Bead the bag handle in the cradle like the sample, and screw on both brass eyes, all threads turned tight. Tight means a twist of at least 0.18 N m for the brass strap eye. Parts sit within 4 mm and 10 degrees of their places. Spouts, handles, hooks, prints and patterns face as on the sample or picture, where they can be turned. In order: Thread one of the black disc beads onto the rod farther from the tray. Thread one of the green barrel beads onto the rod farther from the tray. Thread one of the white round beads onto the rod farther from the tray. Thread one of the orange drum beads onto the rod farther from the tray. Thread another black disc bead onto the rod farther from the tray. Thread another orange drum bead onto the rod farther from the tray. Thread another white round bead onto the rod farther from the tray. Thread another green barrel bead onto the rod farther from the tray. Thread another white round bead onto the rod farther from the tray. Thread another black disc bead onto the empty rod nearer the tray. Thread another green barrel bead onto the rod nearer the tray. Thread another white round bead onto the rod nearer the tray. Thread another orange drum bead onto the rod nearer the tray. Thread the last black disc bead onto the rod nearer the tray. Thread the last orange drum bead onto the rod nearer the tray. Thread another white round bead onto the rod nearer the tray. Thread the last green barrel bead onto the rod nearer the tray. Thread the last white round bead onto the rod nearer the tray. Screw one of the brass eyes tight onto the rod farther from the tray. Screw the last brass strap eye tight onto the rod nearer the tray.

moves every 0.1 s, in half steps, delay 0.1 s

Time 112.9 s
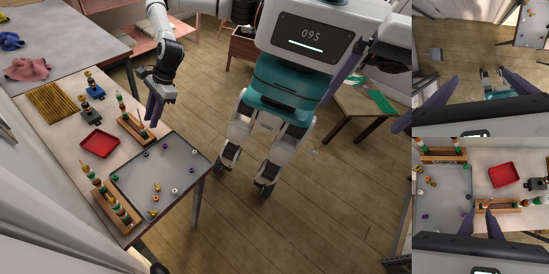C553 R460644370468593480448500585031e461573455 L585572322500600500413500549128e657526320

R499516469500548500500e496508419
R499514469500550500500e500508421
R499514469500550500500e504510425
R501516470500548500500e508510427
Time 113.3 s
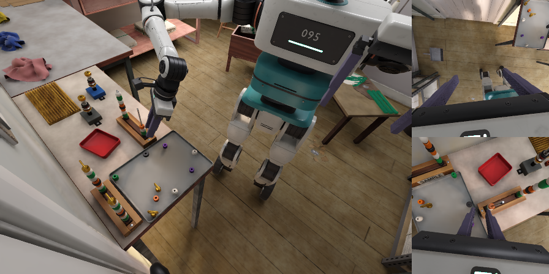C553 R460647363463593494483500599031e461575437 L585572322500600500413500549128e657526320

R499516469500548500500
R499514469498548501500
R502514469498548501500
R502516469500548500500
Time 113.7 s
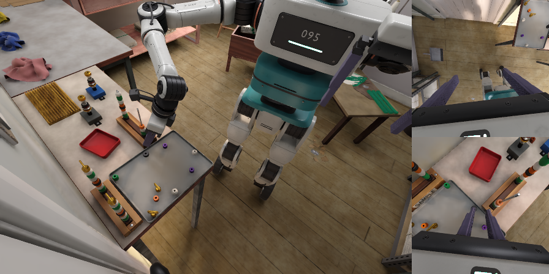C553 R460651356463593508521500598031e464578422 L585572322500600500413500549128e657526320

R501514470500546500500
R500512476500536500500
R500508484498524501500
R499504493498512501500
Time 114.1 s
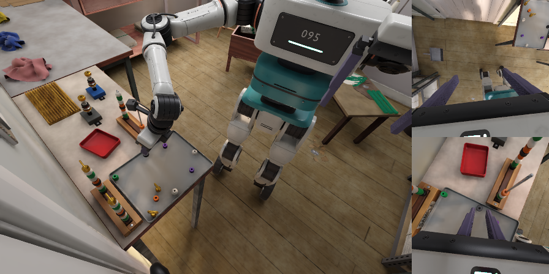C553 R460654351467593518547500588031e468581412 L585572322500600500413500549128e657526320

R500500497
R500500500500500500500
hold
R500502500
R494514502
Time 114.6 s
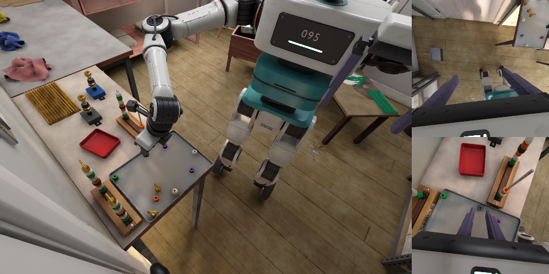C553 R460654350467593519549500587031e469581411 L585572322500600500413500549128e657526320

R487530506
R485538508
R487538509
R488532508
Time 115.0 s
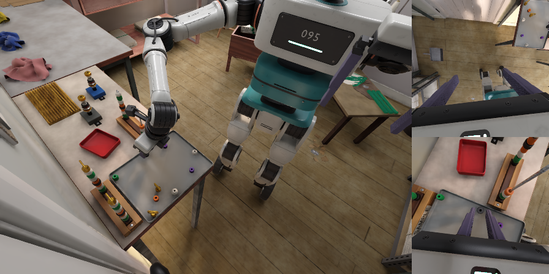C553 R457661352467593519549500587031e469584412 L585572322500600500413500549128e657526320

R491524505
R494514502
hold
R500500500
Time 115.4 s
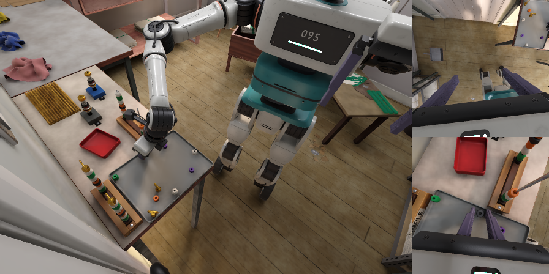C553 R456665353467593519549500587031e469585413 L585572322500600500413500549128e657526320

R502500499500500500486
hold
hold
hold
hold
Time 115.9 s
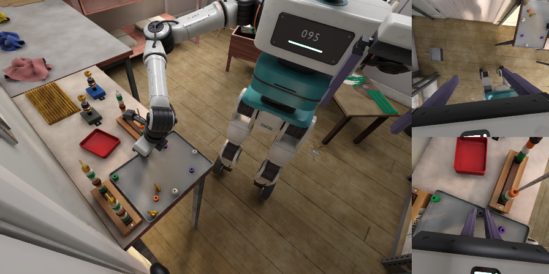C553 R456665352467593519549500587021e469585412 L585572322500600500413500549128e657526320

hold
R507476499
R514450498
R516434512500492500500
R514432528500482500500
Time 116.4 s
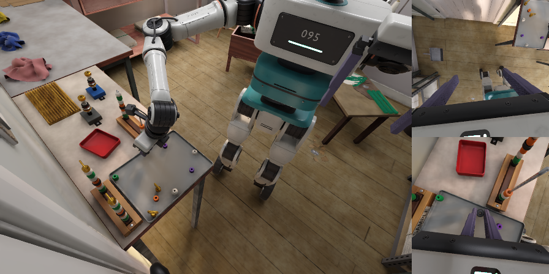C553 R459656353466593517546500589021e467581415 L585572322500600500413500549128e657526320

R508438536500468500500
R505448536502456499500
R505454536502452499500
R503456534502450499500e484470567
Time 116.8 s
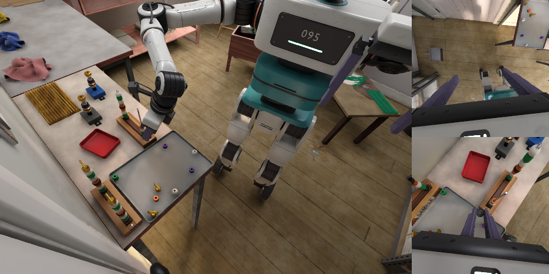C553 R460643361463593506517501598021e462575428 L585572322500600500413500549128e657526320

R502456536503450500500
R503454537502452499500
R503454534500452500500
R503454534500452500500
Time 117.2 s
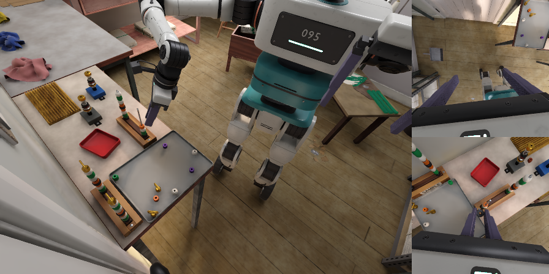C553 R461633369463593492479500598021e461570445 L585572322500600500413500549128e657526320

R502454533502452499500
R497452530502450499500
R485456516500450500500
R473464502500454500500
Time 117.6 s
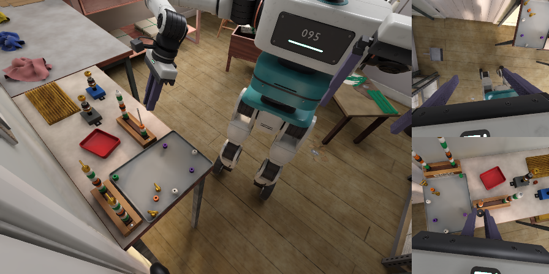C553 R460623375469593479444500583021e463567462 L585572322500600500413500549128e657526320

R472478490500464500500
R478492484500474500500
R488500489501486502500
hold
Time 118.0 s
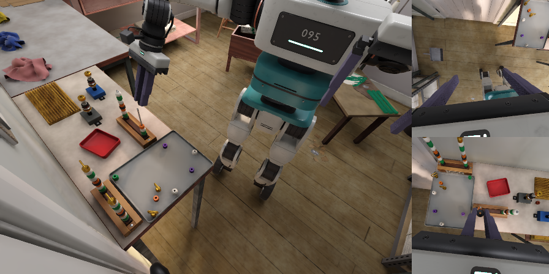C553 R455620373474593473428500570021e463567465 L585572322500600500413500549128e657526320

hold
hold
R491504489
R483508480
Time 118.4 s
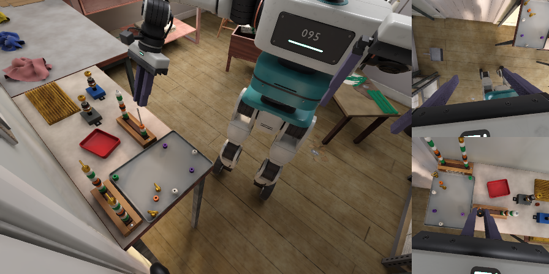C553 R454620372473593473428500570021e463567464 L585572322500600500413500549128e657526320

R487510485
R493512495
R499516498
R500522500
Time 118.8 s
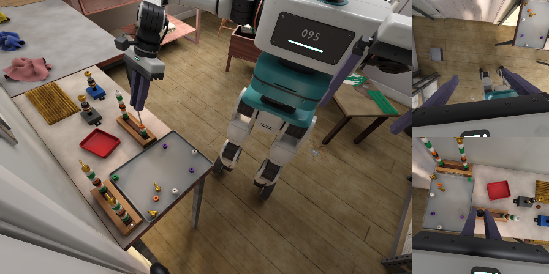C553 R452623370474593473428500570021e463568462 L585572322500600500413500549128e657526320

R500534500
R500546500
R500562500
R500570500
